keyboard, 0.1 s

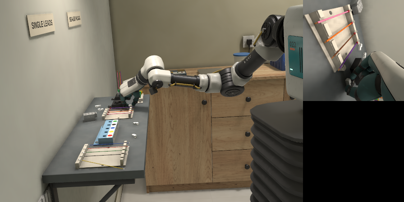R -120 400 1366, -7 82 57, -99 0 -13, 6, tips 15 32 125, 15 62 126, 6 44 74, -10 40 66, -21 39 59. Base. Camera 1267, -2 28 96, 100 7 0

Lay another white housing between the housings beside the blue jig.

> f1
